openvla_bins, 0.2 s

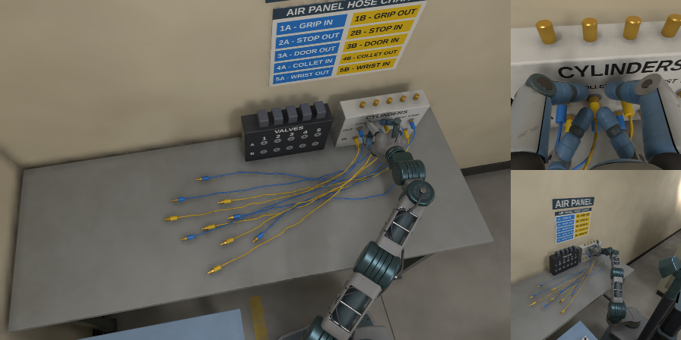R 405 -136 1299, -9 -55 83, 73 53 43, 21, tips 0 -26 155, 29 0 156, 0 14 151, -17 0 153. Base. Camera 1226, 1 -45 -89

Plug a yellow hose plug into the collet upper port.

128 128 127 129 128 128 49 128 128 128 127 128 128 128 133 133 123 128 133 128 128 128
